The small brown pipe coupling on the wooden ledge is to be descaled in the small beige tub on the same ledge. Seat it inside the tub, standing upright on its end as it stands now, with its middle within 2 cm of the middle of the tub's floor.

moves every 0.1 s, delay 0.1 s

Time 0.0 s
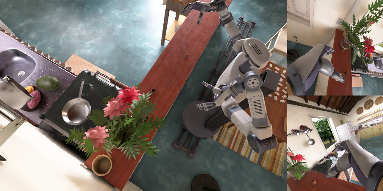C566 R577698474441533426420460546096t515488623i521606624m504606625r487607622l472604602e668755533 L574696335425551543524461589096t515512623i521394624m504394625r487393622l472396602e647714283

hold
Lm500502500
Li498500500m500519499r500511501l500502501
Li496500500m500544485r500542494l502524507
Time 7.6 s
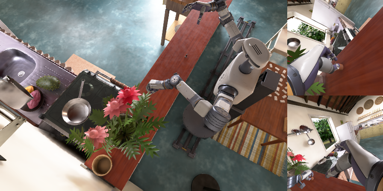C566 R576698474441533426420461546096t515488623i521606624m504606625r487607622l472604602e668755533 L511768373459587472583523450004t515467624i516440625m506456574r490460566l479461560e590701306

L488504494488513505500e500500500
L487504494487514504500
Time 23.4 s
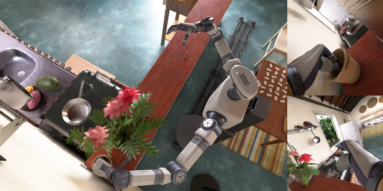C566 R549698428441533426420461546096t515488623i521606624m504606625r487607622l472604602e641755488 L439769255465593497580528447000t515463624i517450625m506455563r490457556l478458551e545767248

L501512500496500494500
L501508500497500496500
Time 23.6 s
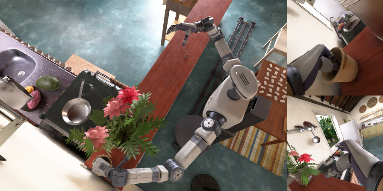C566 R549698429441533426420461546096t515488623i521606624m504606625r487607622l472604602e641755488 L439772255470595493581522446000t515463624i517450625m506455563r490457556l478458551e544767250

L500504500
hold
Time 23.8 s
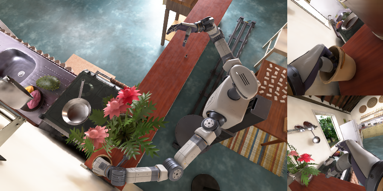C566 R550698428441533426420460546096t515488623i521606624m504606625r487607622l472604602e641755488 L439774255472596492582519446000t515463624i517450625m506455563r490457556l478458551e543767250

L500501500
hold
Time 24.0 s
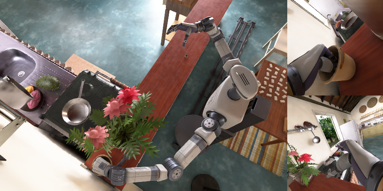C566 R550698429441533426420461546096t515488623i521606624m504606625r487607622l472604602e641755488 L439774255472596492582519446000t515463624i517450625m506455563r490457556l478458551e543767250

hold
Lt502490497i501510496
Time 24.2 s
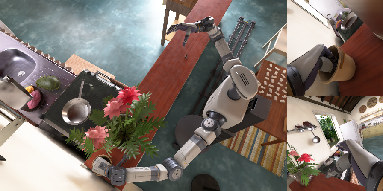C566 R550698429441533426420460546096t515488623i521606624m504606625r487607622l472604602e641755488 L439774255472596492582519446000t515463624i517450625m506455563r490457556l478458551e543767250

Lt500498499i500502499
Lt500502500i500498500
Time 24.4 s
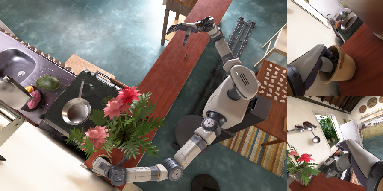C566 R550698428441533426420461546096t515488623i521606624m504606625r487607622l472604602e641755488 L439774255472596492582519446000t515463624i517449625m506455563r490457556l478458551e543767250

Lt500504500i500497500
Li500497500
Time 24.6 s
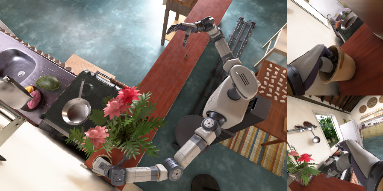C566 R550698429441533426420461546096t515488623i521606624m504606625r487607622l472604602e641755488 L439774255472596492582519446000t515464624i517448626m506455563r490457556l478458551e543767250

hold
Lt500502500i500498500
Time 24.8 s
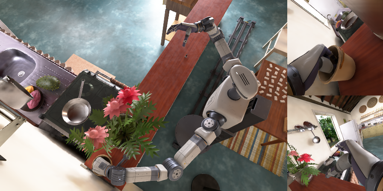C566 R550698429441533426420461546096t515488623i521606624m504606625r487607622l472604602e641755488 L439774255472596492582519446001t515466624i517446625m506455563r490457556l478458551e543767250

Lt501502500
hold
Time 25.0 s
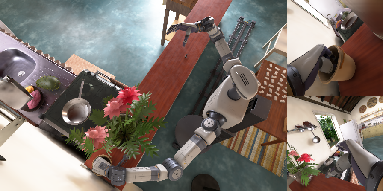C566 R550698429441533426420461546096t515488623i521606624m504606625r487607622l472604602e641755488 L439774255472596492582519446002t515467624i517445625m506455563r490457556l478458551e543767250

hold
hold
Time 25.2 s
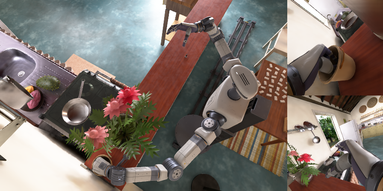C566 R550698429441533426420461546096t515488623i521606624m504606625r487607622l472604602e641755488 L439774255472596492582519446003t516468624i517445625m506455563r490457556l478458551e543767250

hold
L500498500
L500494500
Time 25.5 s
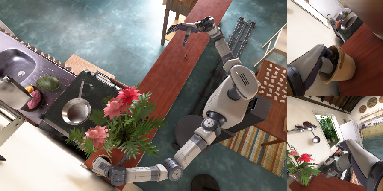C566 R550698428441533426420461546096t515488623i521606624m504606625r487607622l472604602e641755488 L439774255472596492582519446003t516468624i517445625m506455563r490457556l478458551e543767250

L500490500501499501500t500499500i500499500m500500501
L500487500503497502500t499497500i499497500m500499503r500500503l500502504
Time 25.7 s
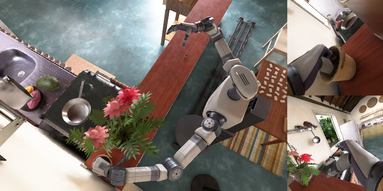C566 R550698428441533426420461546096t515488623i521606624m504606625r487607622l472604602e641755488 L439772255472596492582520446003t516468624i517445625m506455563r490457556l478458551e543767251

L501487499506496504500m500501507r500502506l500501503
L501486498510494506500m500501504r500501503l501502504
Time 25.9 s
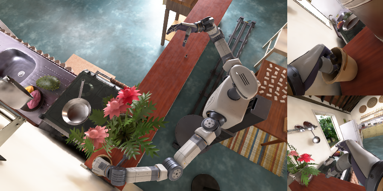C566 R550698429441533426420461546096t515488623i521606624m504606625r487607622l472604602e641755488 L439769255470595494583523449002t515466624i516443625m506455566r490458559l478460554e544767250

L502487498512492508500m500501506r500502505l501501504
L502487498512492508500m500501504r500502504l501501504
